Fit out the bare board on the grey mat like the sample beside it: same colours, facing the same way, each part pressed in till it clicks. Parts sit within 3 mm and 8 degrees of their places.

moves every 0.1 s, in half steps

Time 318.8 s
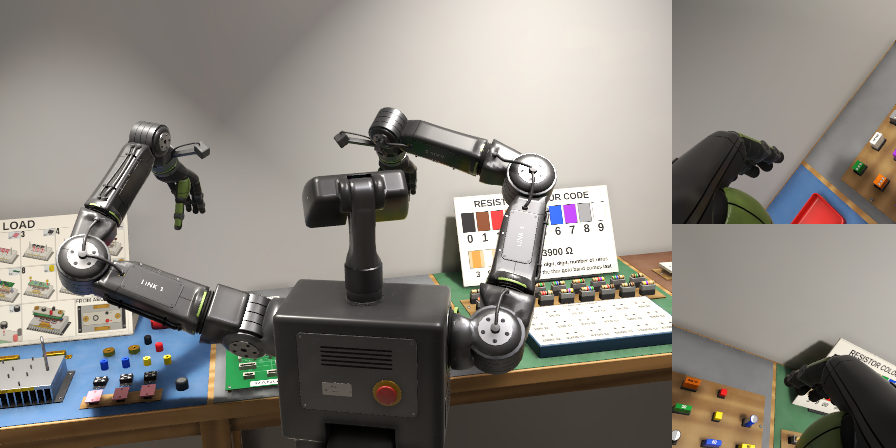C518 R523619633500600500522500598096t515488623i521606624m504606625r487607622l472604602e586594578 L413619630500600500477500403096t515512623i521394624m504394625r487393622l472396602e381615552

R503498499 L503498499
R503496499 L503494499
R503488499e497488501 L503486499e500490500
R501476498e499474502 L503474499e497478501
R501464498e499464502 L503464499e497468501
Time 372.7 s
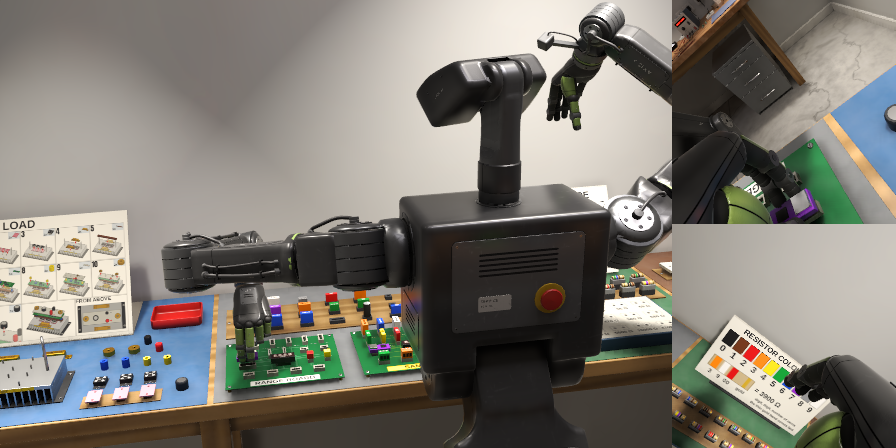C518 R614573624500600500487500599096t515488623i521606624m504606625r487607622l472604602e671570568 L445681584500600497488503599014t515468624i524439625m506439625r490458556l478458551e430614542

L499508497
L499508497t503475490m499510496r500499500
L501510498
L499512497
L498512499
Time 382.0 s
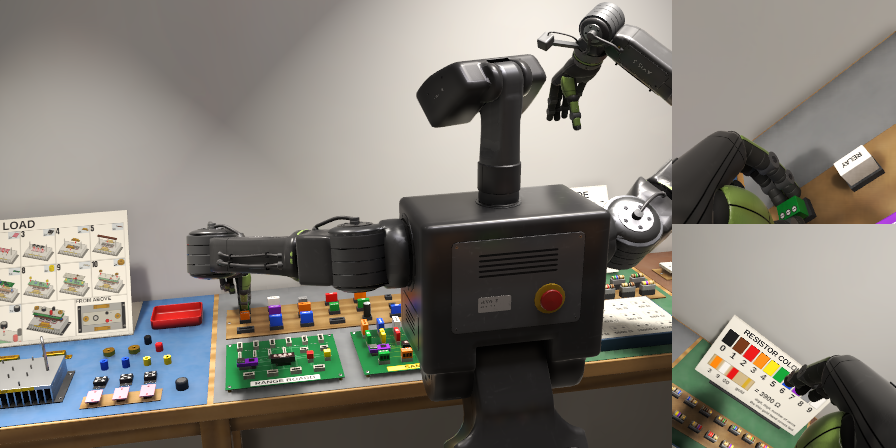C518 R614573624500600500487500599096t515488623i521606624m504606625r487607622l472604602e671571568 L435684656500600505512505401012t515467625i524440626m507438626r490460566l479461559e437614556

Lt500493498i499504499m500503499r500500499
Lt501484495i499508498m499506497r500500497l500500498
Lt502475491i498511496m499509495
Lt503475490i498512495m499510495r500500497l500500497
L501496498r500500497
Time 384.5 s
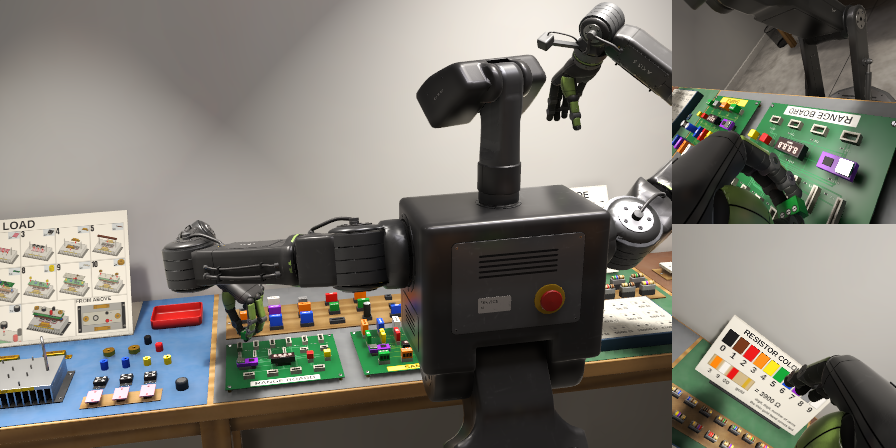C518 R614573624500600500487500599096t515488623i521606624m504606625r487607622l472604602e671571568 L443675598504600499415504553009t515465624i524441626m507440625r490457556l478458551e430614543

L511500428499578502500
L510500430498576503500
L509500436496570502500
L509502443497560501500
L508502455500548500500
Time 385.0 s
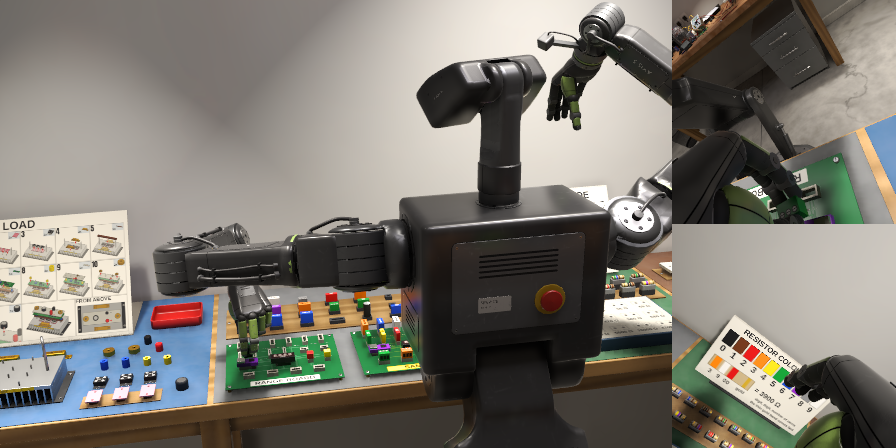C518 R614573624500600500487500599096t515488623i521606624m504606625r487607622l472604602e671571568 L446676580502600497467504594009t515465624i524441626m507440625r490457556l478458551e427613536

L506504466500538500500e494490487
L504506476499526502500
L503506485499516502500
Lt504477491i497513495
hold
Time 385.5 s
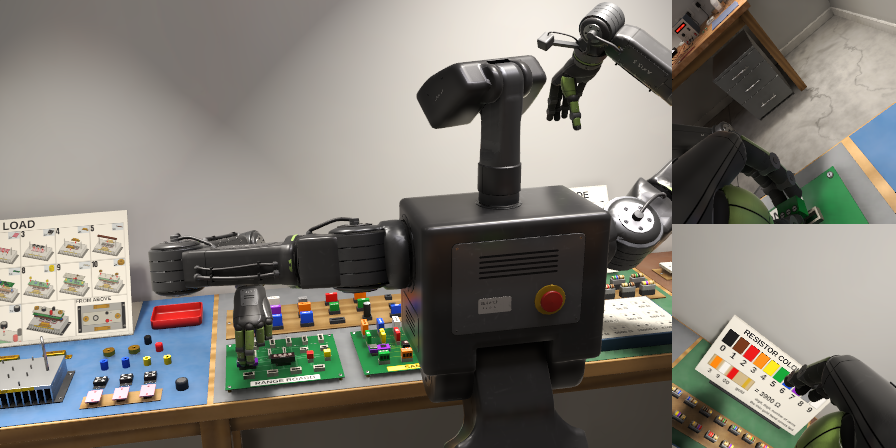C518 R614573624500600500487500599096t515488623i521606624m504606625r487607622l472604602e670571568 L447677575501600496489504599009t515465624i524441626m507440625r490457556l478458551e427612534

hold
L501508498497492501500
L501516498496486502500
L500516500
L500512500
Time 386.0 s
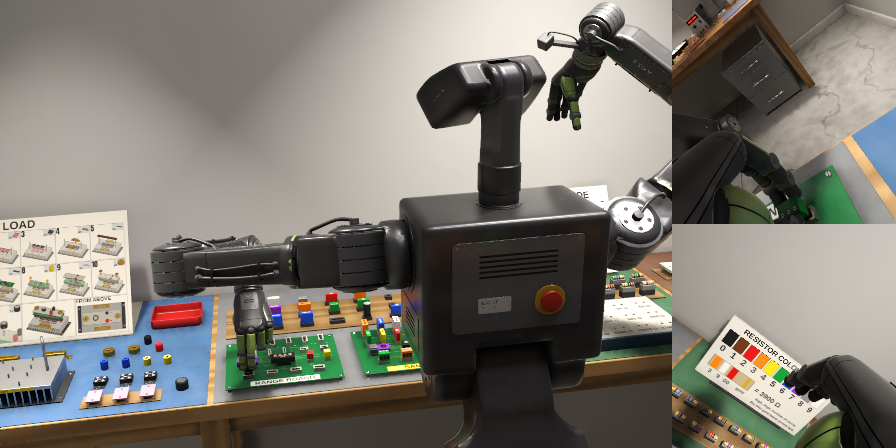C518 R614573624500600500487500599096t515488623i521606624m504606625r487607622l472604602e670571568 L446680575500600494483506598009t516465624i524441626m507440625r490457556l478458551e427613535

L501512498
L502510497
L501506498
hold
hold
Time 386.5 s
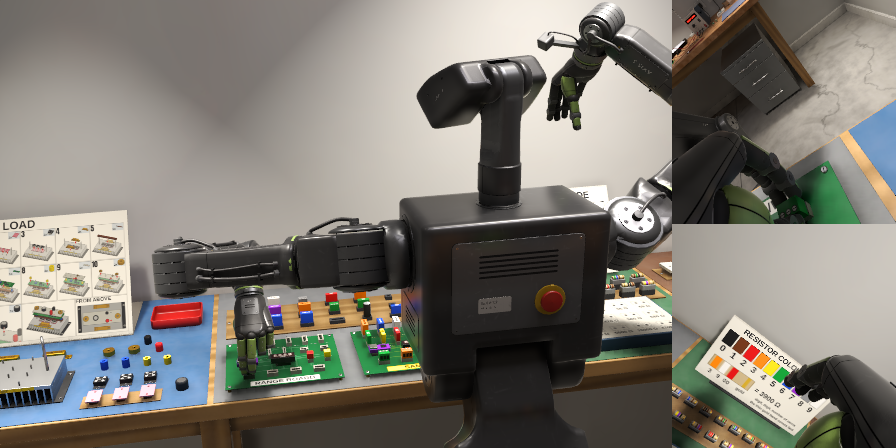C518 R614573624500600500487500599096t515488623i521606624m504606625r487607622l472604602e670571568 L447683575500600494483506598009t516465624i524441626m507440625r490457556l478458551e427614536

L501502498t504472488i497516493m498512494
L499504497t506462480i496521490m498518491
L498508499t506460479i496522490
L498510499t506460478
L499514497m497518491
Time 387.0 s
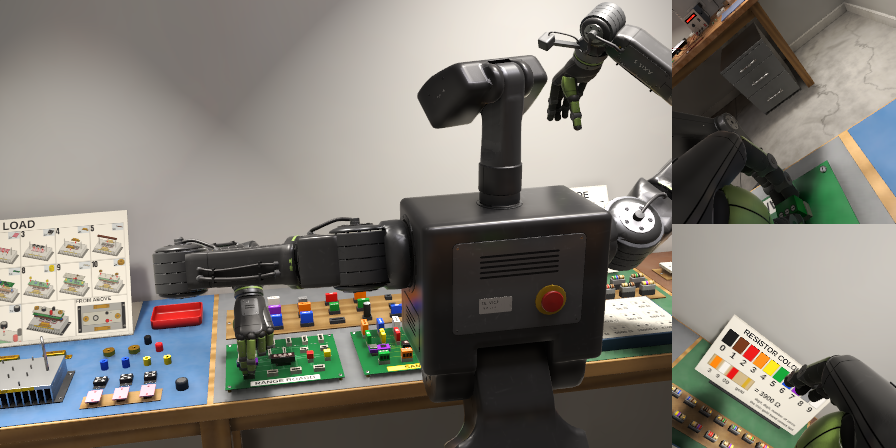C518 R614573624500600500487500599096t515488623i521606624m504606625r487607622l472604602e670571568 L446683575500600494483506598008t515464624i521441625m508440625r490457556l478458551e427614536

L499516497
L501520498t506461478m499519490
L503522499
hold
L504522498
hold
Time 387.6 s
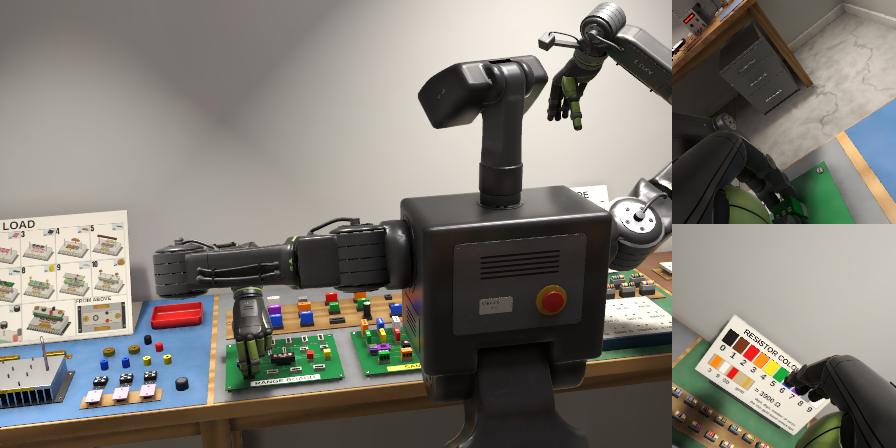C518 R614573624500600500487500599096t515488623i521606624m504606625r487607622l472604602e670571569 L446684575499600494483505598008t512464624i519441625m501441624r490457556l478458551e427614536

L503520499498498499500
hold
hold
L506510499t506469486i501518493m504515493
L506502499t502489496i501506498m502505498
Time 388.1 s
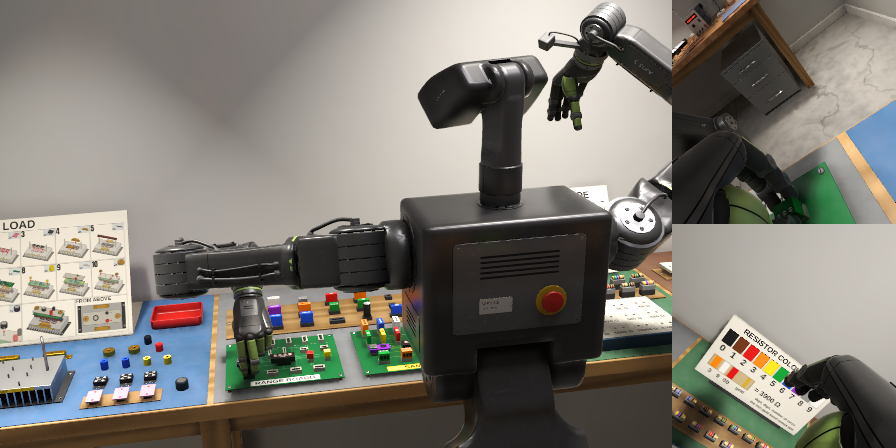C518 R614573624500600500487500599096t515488623i521606624m504606625r487607622l472604602e670571569 L446683575499600494483506598008t513464624i520441625m501441625r490457556l478458551e427614536

L506496499t500501500i499499500m499499500
L504492501t499503500i499497500m498497500
L506490499t499503500i499496500m498497500
L506486499i499498500
L501478503502494501500t500504500m500499500r500501501l500500501
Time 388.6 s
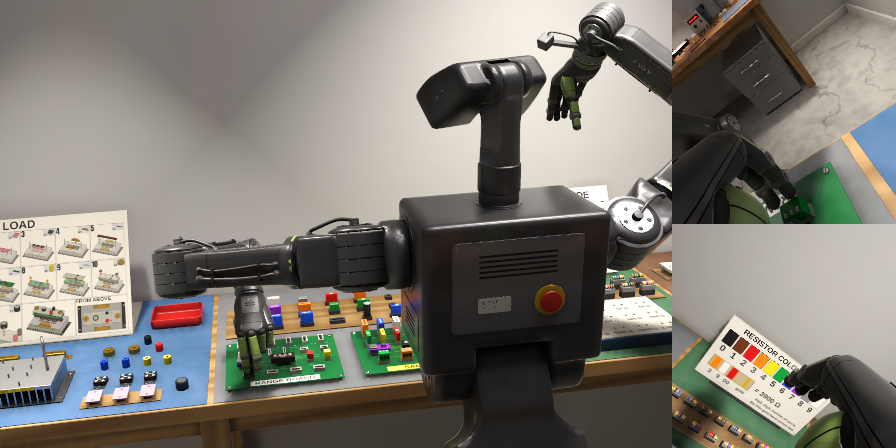C518 R614573624500600500487500599096t515488623i521606624m504606625r487607622l472604602e670571568 L447681575500600494482506598017t512468624i519436626m500436625r490457556l478458551e427614536

L499472509502484501500t501503500i502500500m503500500r500502504l501502503
L496478524501466498500t502502500r500501503l501503504
L495486537501450498500i504499499m504500500r500501506l500501504
L493492548500436500500l500500503
L493496555500426500500t501500500i502499500m503499500r500500502l500500503
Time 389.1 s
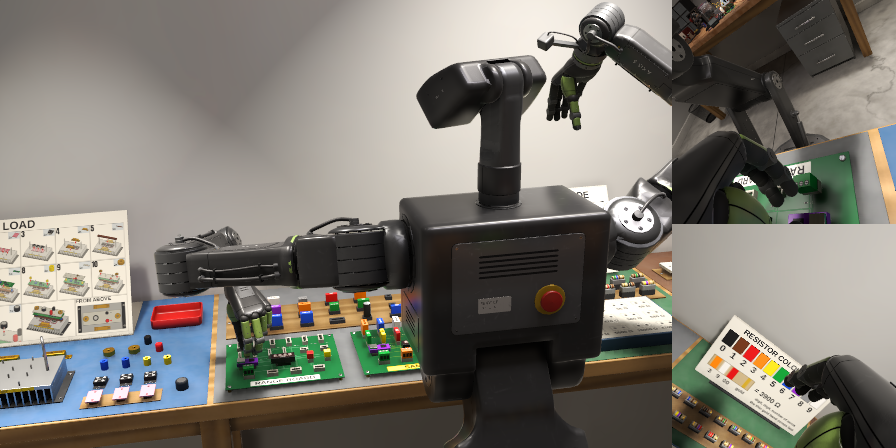C518 R614573624500600500487500599096t515488623i521606624m504606625r487607622l472604602e671571568 L445677583502600494448506585019t514471624i523436625m504436625r490459562l478460556e428613538

L493498558501422498500r500500502e506502516
L493498555501422498500r500500502e504500512
L491498557502422501500l501500501
L491498557502422501500r500500502l501500501
L493498558502422501500
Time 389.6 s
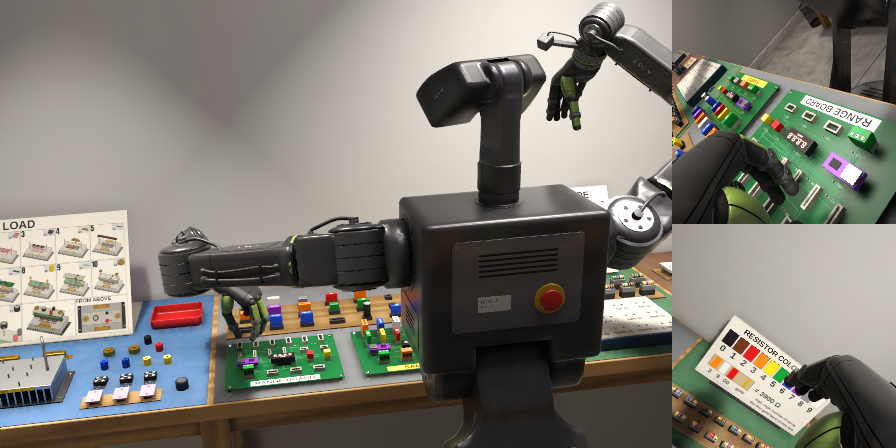C518 R614573624500600500487500599096t515488623i521606624m504606625r487607622l472604602e671571568 L443677601506600497402506519020t515471624i524435625m506435625r490459565l479461559e429615540

L491498557502422501500r500501501l500500501
L491498557502420501500
L494498556502420501500e491494477
L494496556502422501500e491486477
L493496558502422501500
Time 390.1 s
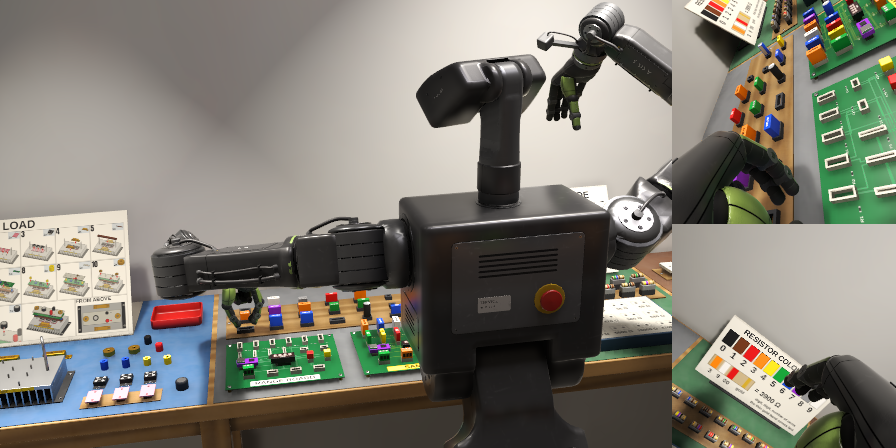C518 R614573624500600500487500599096t515488623i521606624m504606625r487607622l472604602e671571568 L440677616506600501412505453020t515471624i524435625m506435625r490460566l478461560e427614536

L493498558501422503500
L494498556501422503500
L495498554502424501500
L496498553502428501500
L497498548501434503500
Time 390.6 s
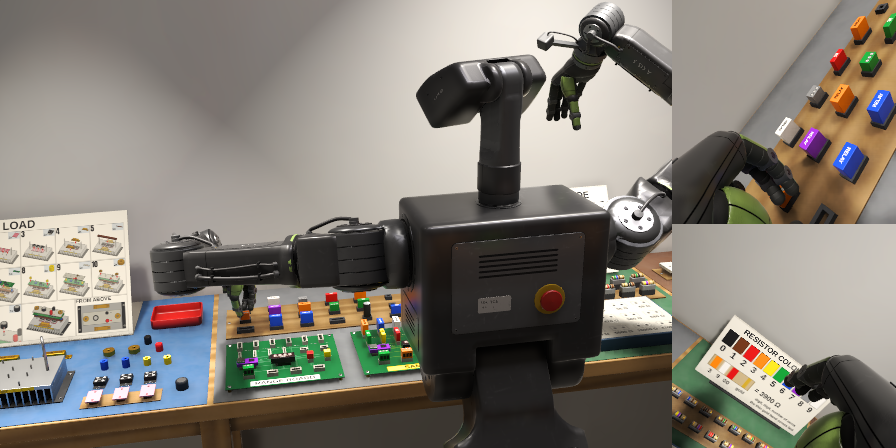C518 R614573624500600500487500599096t515488623i521606624m504606625r487607622l472604602e671571568 L438677634503600504471504404020t515471624i524435625m506435625r490460566l478461560e427612535

L497498544501440503500
L497498537501450503500e509488530
L499498531501460503500e511490531
L498498521502470501500
L500500512502480501500
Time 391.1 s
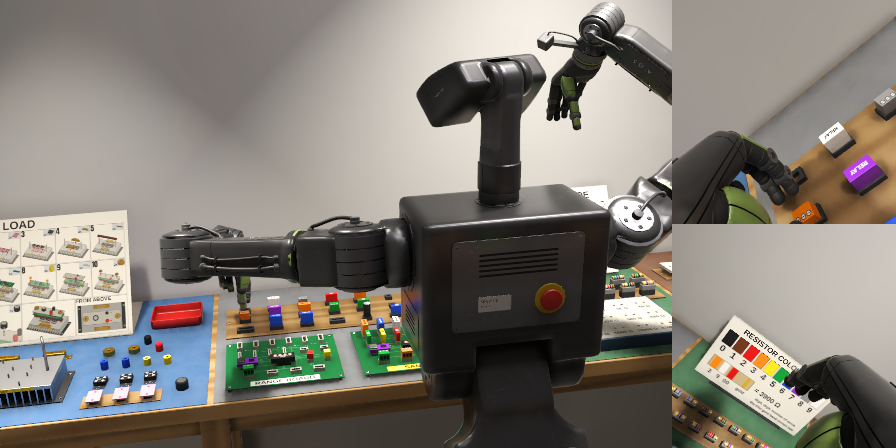C518 R614573624500600500487500599096t515488623i521606624m504606625r487607622l472604602e671570568 L437678642500600505509505401020t515471624i524435625m506435625r490460566l478461560e429610542

hold
L501498498500498500500
hold
hold
L501508498
L503518499499500502500
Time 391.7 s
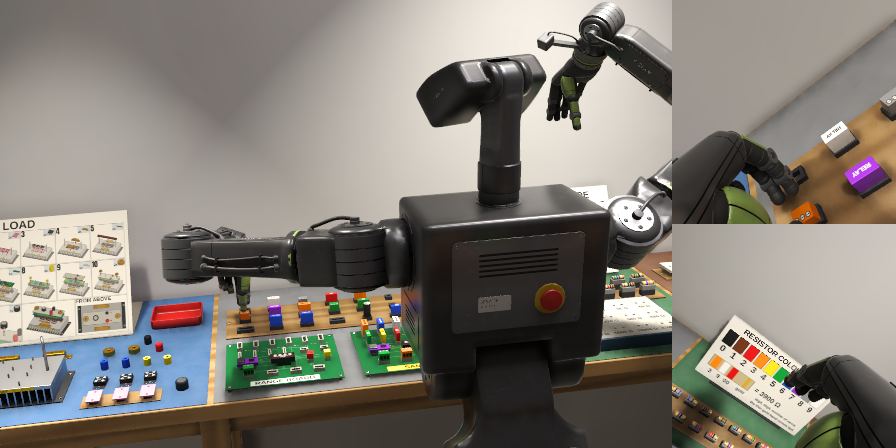C518 R614573624500600500487500599096t515488623i521606624m504606625r487607622l472604602e671571568 L437679643500600504511504401020t515471624i524435625m506435625r490460566l478461560e430610543

L503522499
L501520498
L502516497
L501510498
L501504498
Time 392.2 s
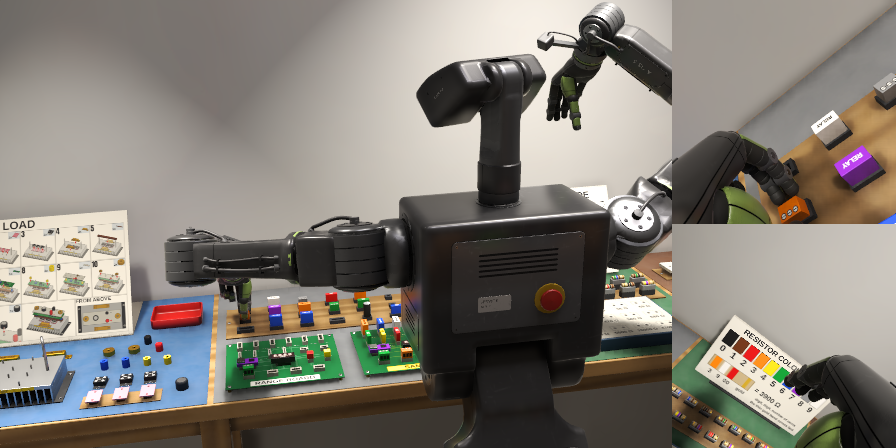C518 R614573624500600500487500599096t515488623i521606624m504606625r487607622l472604602e671571568 L437684643500600504511504401020t515471624i524435625m506435625r490460566l478461560e430612544

hold
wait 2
Lt500496500i500505500m500505500
hold
Li500505500m500505500
Lt500497501i500505500m500505500
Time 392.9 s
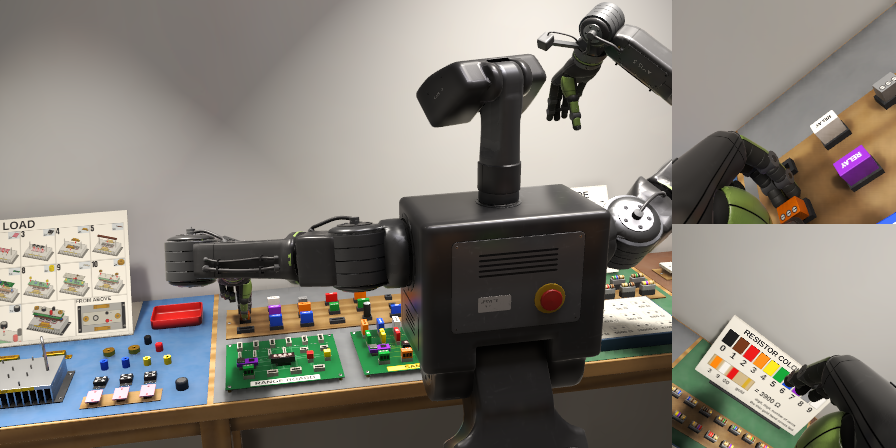C518 R614573624500600500487500599096t515488623i521606624m504606625r487607622l472604602e671571568 L437684643500600504511504401013t515468624i524440626m506440625r490460566l478461560e431612545

Lt501498499i500502499m500502499
Lt501489496i499505497m500505497r500500498l501500498
Lt502480492i498509496m499508495r500500497
Lt502478492i498510497m499509496r500500497l501500497
L501492498t502480493i498510497r500500497
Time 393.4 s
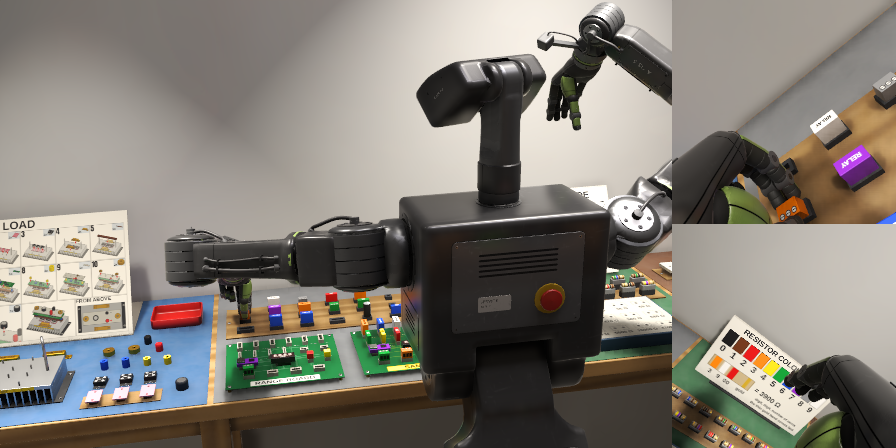C518 R614573624500600500487500599096t515488623i521606624m504606625r487607622l472604602e671571568 L437684643500600504511504401010t515466623i523441625m506441625r490460563l479461557e430612544

L501484498r500500497l501500498
L502470494500504500500m500510496r500500497l500500498
L504456486500514500500r500500497l500500498
L508456477500530500500
L513470463500548500500r500499497l500499498
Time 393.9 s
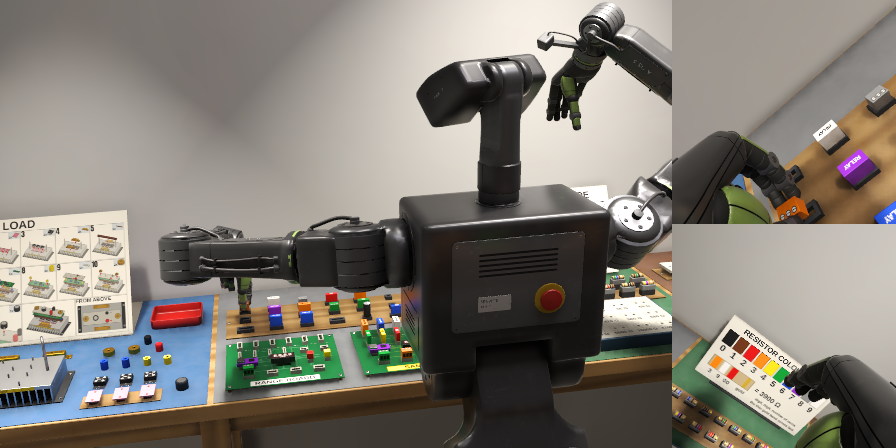C518 R614573624500600500487500599096t515488623i521606624m504606625r487607622l472604602e671571568 L438677640500600504500504400010t515466624i523441625m506441625r490460559l479460554e429610541

L516482453501560498500
L519490450501566498500
L518496447500570500500r500499499l500499498
L519498446500576500500
L520498441501580498500
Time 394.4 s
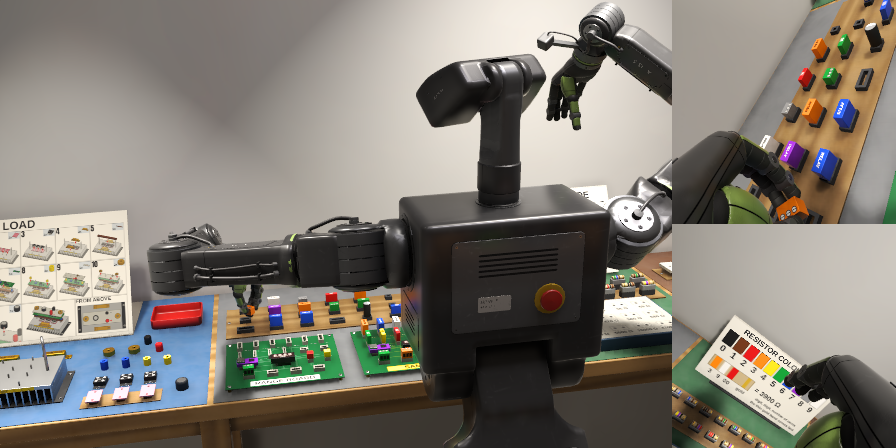C518 R614573624500600500487500599096t515488623i521606624m504606625r487607622l472604602e671571568 L442674628502600504448504415010t515466624i523441625m506441625r490459557l478459552e426611534

L521498439501580498500r499498499e502504511
L521498439500580500500
L521498439500580500500
L521500439497580501500
L521500439497580501500
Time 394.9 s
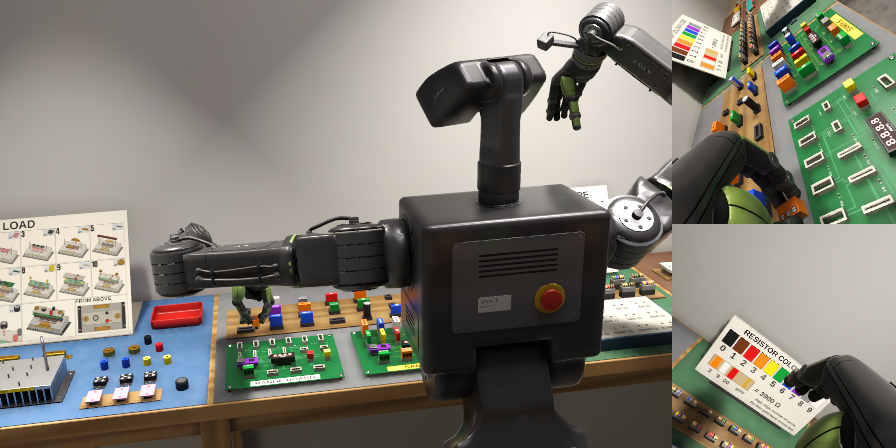C518 R614573624500600500487500599096t515488623i521606624m504606625r487607622l472604602e671570568 L448674611505600502402505481010t515466624i523441625m506441625r490457556l478459551e427612536

L518500440499580502500
L519500438499580502500e506494520
L521500439499580502500
L521498439499580502500
L519498438497580501500
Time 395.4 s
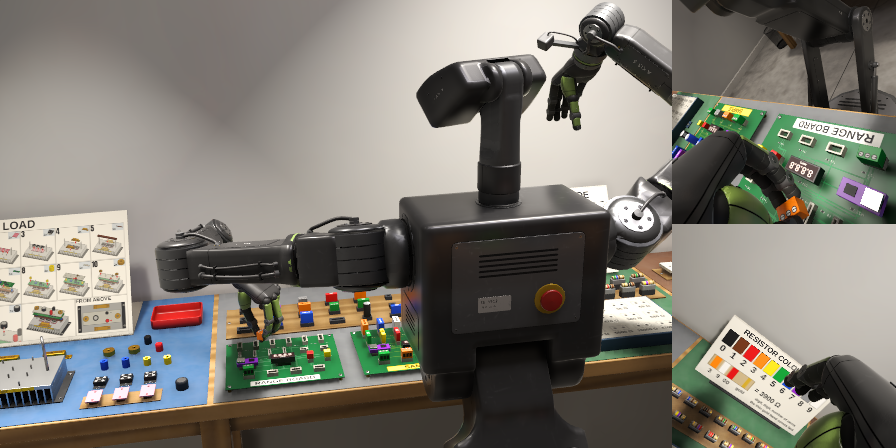C518 R614573624500600500487500599096t515488623i521606624m504606625r487607622l472604602e671571568 L453674595504600499416504553010t515466624i523441625m506441625r490457556l478459551e428612539

L518500440497580501500
L517502444499576502500
L517502449499568502500
L515502455499558502500
L511506464499546502500e501496503
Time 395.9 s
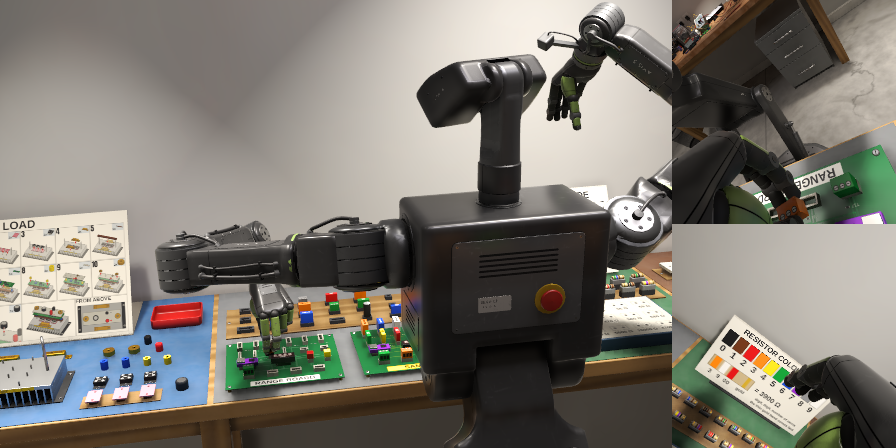C518 R614573624500600500487500599096t515488623i521606624m504606625r487607622l472604602e671571568 L457675580503600497468504595010t515466624i523441625m506441625r490457556l478459551e428613539

L509508472500536500500
L507510483500522500500
L505512489500512500500
hold
L499500497
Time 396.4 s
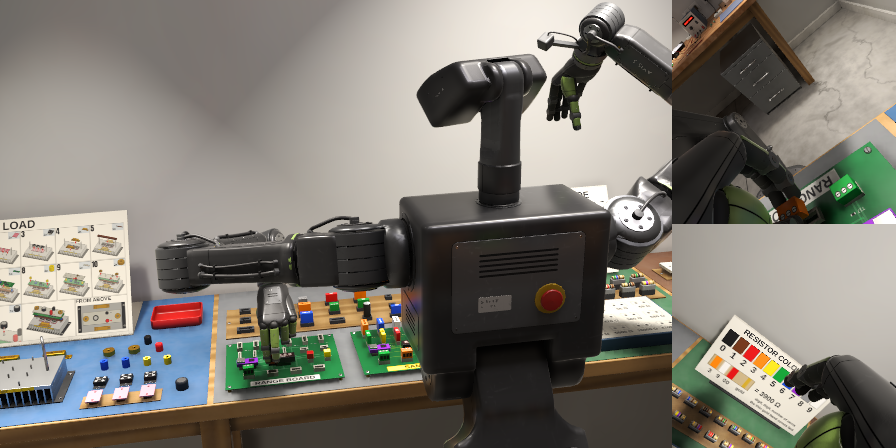C518 R614574624500600500487500599096t515488623i521606624m504606625r487607622l472604602e671571568 L459678576502600496487504599010t515466624i523441625m506441625r490457556l478459551e428612539

hold
hold
hold
L501506498497500501500
L501514498497502501500
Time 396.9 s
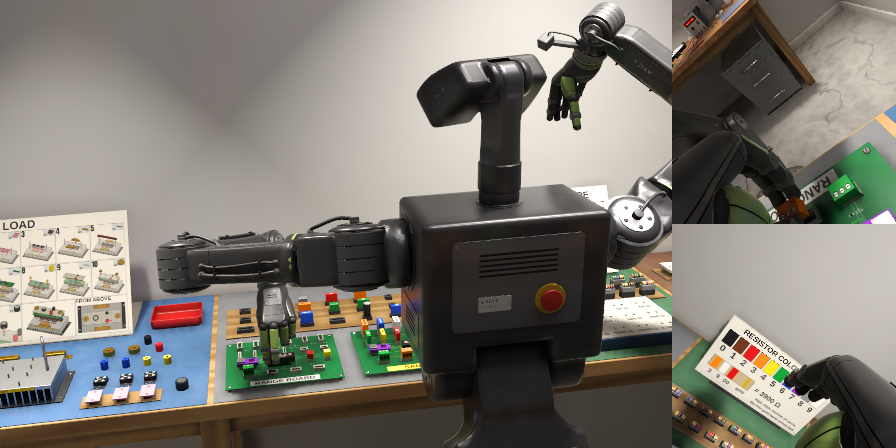C518 R614573624500600500487500599096t515488623i521606624m504606625r487607622l472604602e671571568 L459679576502600495487505599010t515466624i523441625m506441625r490457556l478459551e428613539

L501516498
L501514498
L499512497
L499510497
L501506498
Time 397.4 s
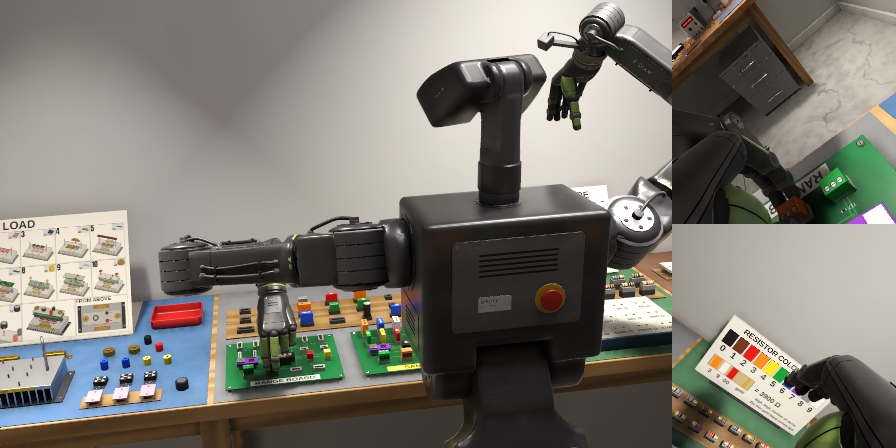C518 R614573624500600500487500599096t515488623i521606624m504606625r487607622l472604602e671571568 L458683576502600495488505599010t515466624i523441625m506441625r490457556l478459551e429614540

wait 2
L501502498t503470486i498515494m499515492
L501506498t505464482i497518492m499518490
L499508497500498500500t505463481i497520492m498519490
L499510497m497520490
L498514496
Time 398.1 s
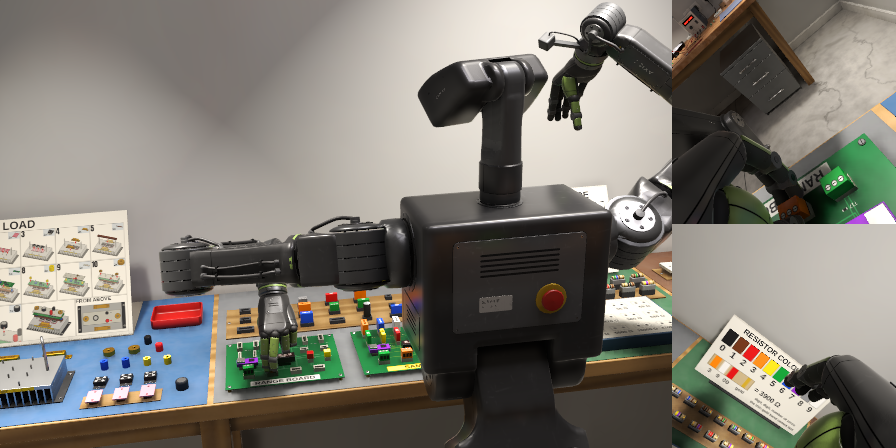C518 R615574624500600500487500599096t515488623i521606624m504606625r487607622l472604602e671571568 L459683576502600495487505599008t516466624i527443625m510442625r490457556l478459551e429615540

L497518498
L497520498
L497522498
L497522498
L498522496
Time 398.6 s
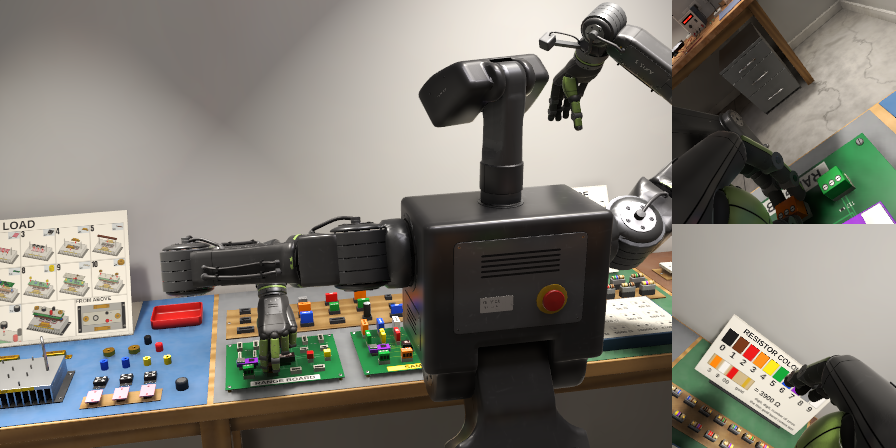C518 R615574624500600500487500599096t515488623i521606624m504606625r487607622l472604602e671571569 L458683576502600495487505599007t514465623i528444625m506441625r490457556l478459551e429615540

hold
hold
hold
L503510495t505472487i493512494m499516492
L505500496t502490497i497504499m500506498
L505496496t500501500i501499500m500499500
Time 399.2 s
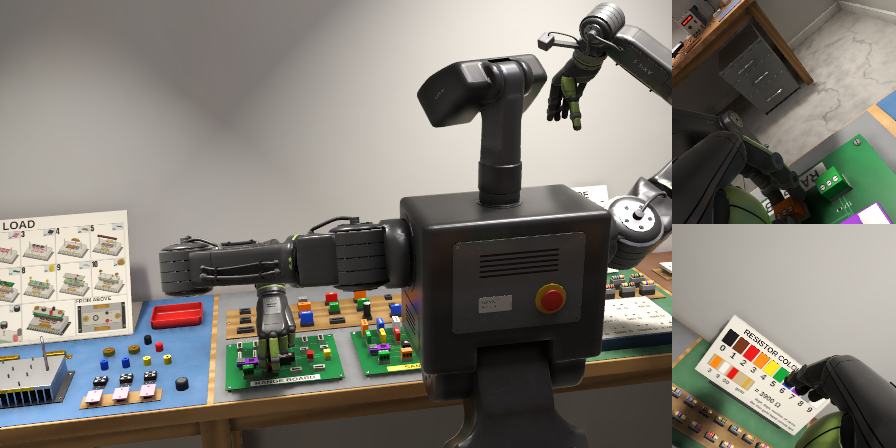C518 R614574624500600500487500599096t515488623i521606624m504606625r487607622l472604602e671571568 L458683576502600495487505599007t512464623i527444625m505440625r490457556l478459551e429615540

L508492496t501503500i501498499m501498500
L505488496t500504500i501497499m500496500
L504484498
L505476503500494500500t500502500i500499500m500499500
L504472512500484500500t500500499
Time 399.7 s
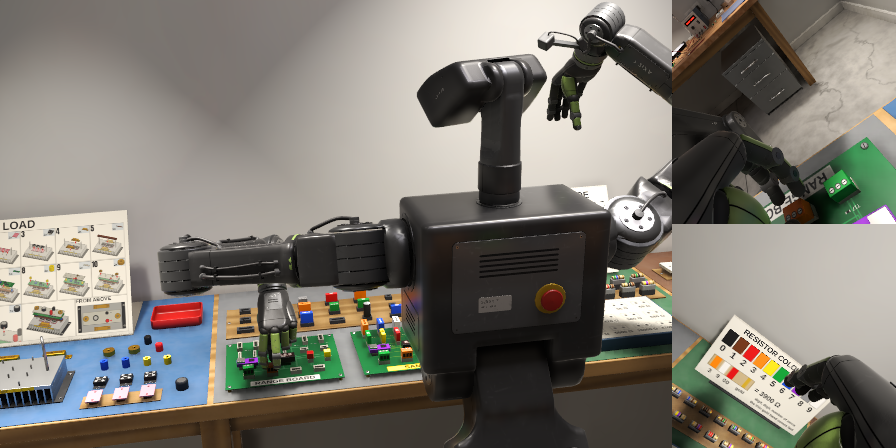C518 R614573624500600500487500599096t515488623i521606624m504606625r487607622l472604602e671570568 L459680576502600495486505599016t513469623i529440624m506436625r490457556l478459551e429614540

L504476531500466500500t501501501i498496501r500501502l500501501
L507484548500450500500t502501501r500502506l501502505
L509492559500434500500i497497500m500499500r500501504l501501504e509500523
L511498567502424501500i497499500l501501503e508500520
L510498571502422501500i497499500r501502504l500500502e508502517
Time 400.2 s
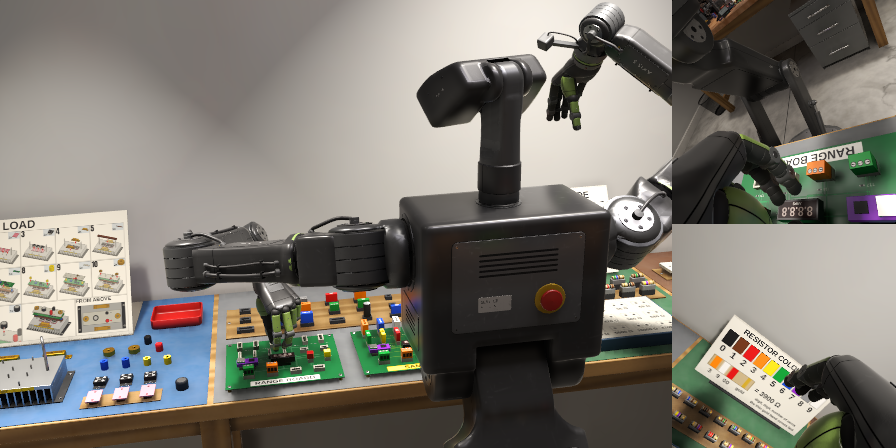C518 R614574624500600500487500599096t515488623i521606624m504606625r487607622l472604602e671571568 L461677590504600496438505579019t514470624i526436625m506436625r490459561l478460555e431614544

L510498571503422499500
L510496571503420499500l500500502
L511498570502420501500r500500502
L513498571502420501500l500500502
L512498573502420501500
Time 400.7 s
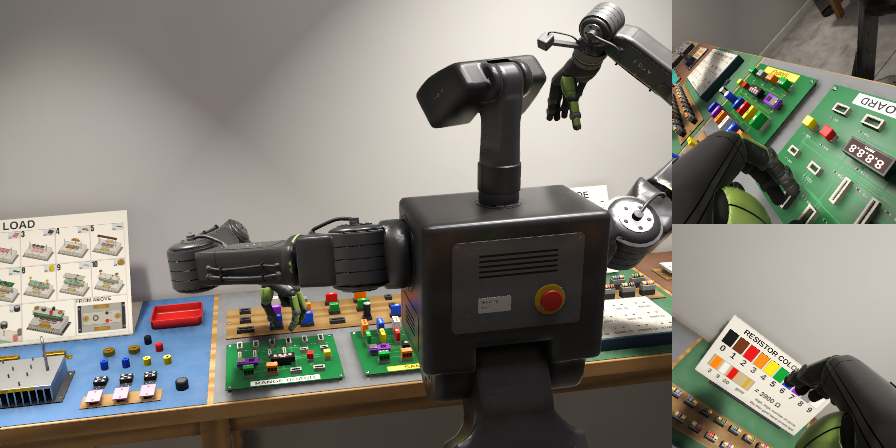C518 R614573624500600500487500599096t515488623i521606624m504606625r487607622l472604602e671571568 L464677611505600499401505515020t515470624i524436625m506435625r491461565l478461558e432615546

L512498573502420501500r500499501l501500502e498496496
L513498571503420499500e497490498
L512498573503420499500
L512500573502418501500
L513498571502420501500
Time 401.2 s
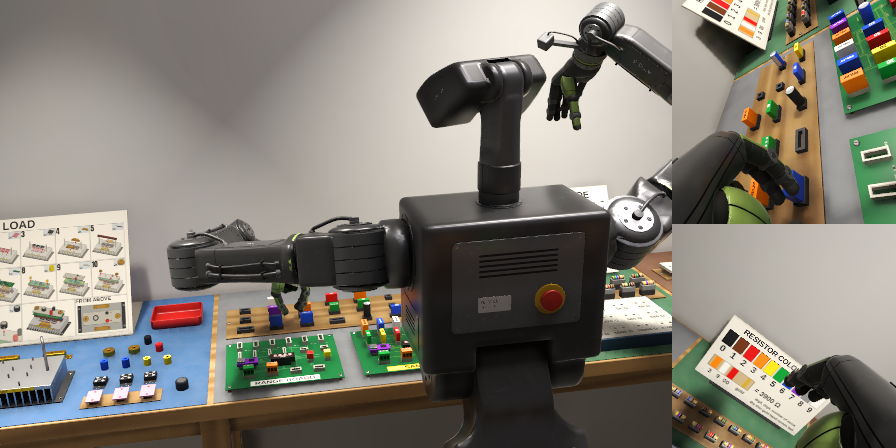C518 R614573624500600500487500599096t515488623i521606624m504606625r487607622l472604602e671571568 L467677631504600502419504442020t515470624i524436625m506435625r491460566l479461560e432614546

L513496568502424501500
L513498564502428501500
L513498561502434501500
L510498557503438502500e523480541
L510498554503438502500
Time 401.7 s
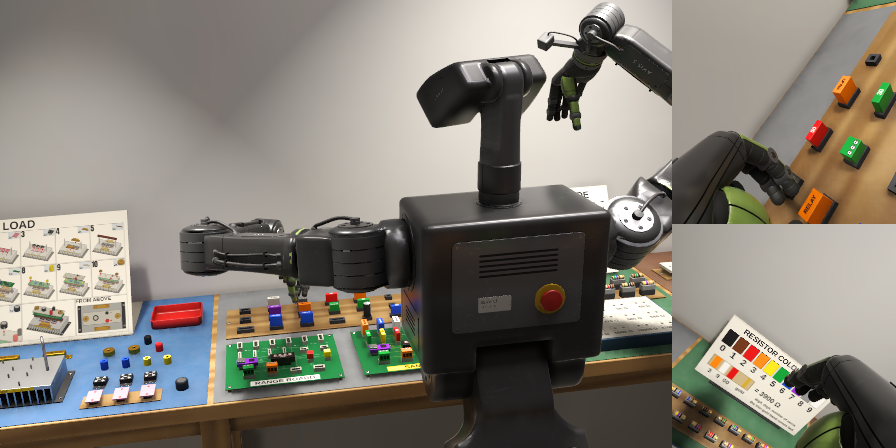C518 R614574624500600500487500599096t515488623i521606624m504606625r487607622l472604602e671571568 L469677649502600504471504404020t515470624i524436625m506435625r491460566l479461560e436610555

L509496549502444501500
L507498540502454501500
L505500529502466501500
L502504518502478501500
L502502508502486501500
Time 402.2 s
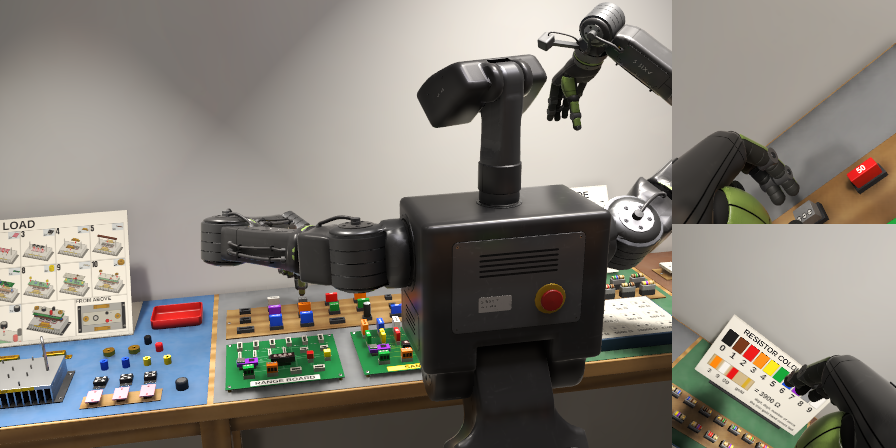C518 R614574624500600500487500599096t515488623i521606624m504606625r487607622l472604602e671571568 L471677660500600505509505401020t515470624i524436625m506435625r491460566l479461560e443611564

L502500501
hold
hold
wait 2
L499500497
hold
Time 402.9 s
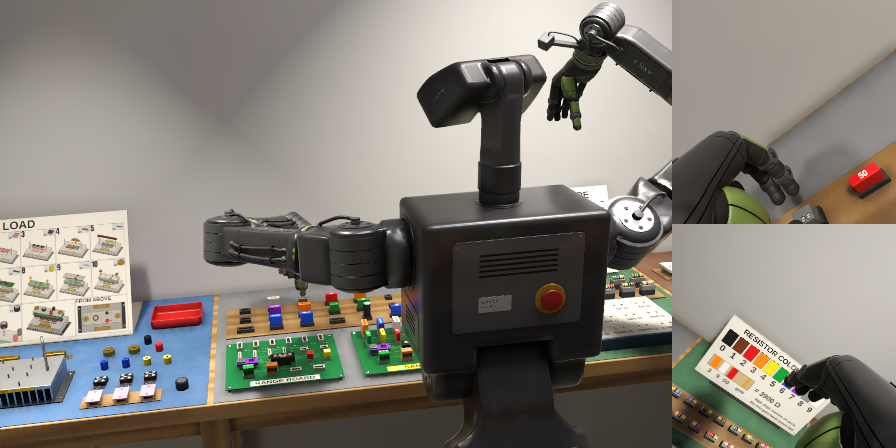C518 R614573624500600500487500599096t515488623i521606624m504606625r487607622l472604602e671571568 L471678660500600505512505401020t515470624i524436625m506435625r491460566l479461560e444611565

hold
hold
L499508497
L499518497499502502500
L499522497
L499522497500500500500
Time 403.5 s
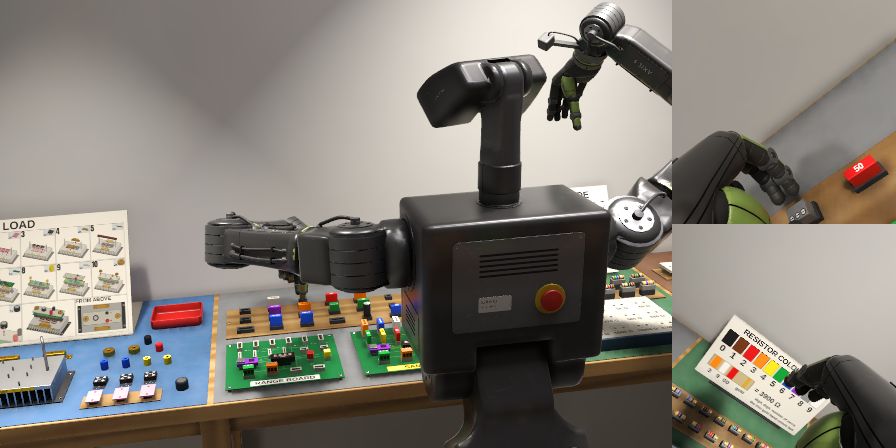C518 R614573624500600500487500599096t515488623i521606624m504606625r487607622l472604602e671571568 L471682660499600504511504401020t515470624i524436625m506435625r491460566l479461560e444613565

L501518498
L501510498
hold
L499500497
hold
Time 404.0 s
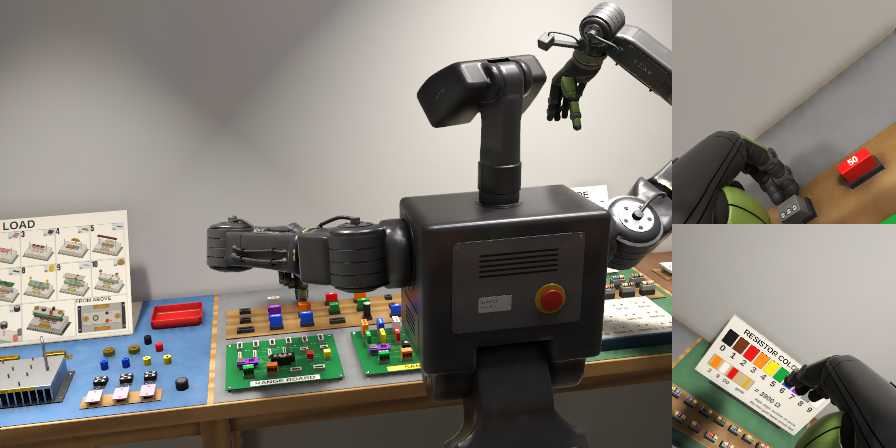C518 R614573624500600500487500599096t515488623i521606624m504606625r487607622l472604602e671571568 L471685660499600505511505401020t515470624i524436625m506435625r491460566l479461560e445614565

hold
Lt500497500i500504500m500505500
hold
Lt500497500i500505500m500505500
Lt500497501i500505500m500505500
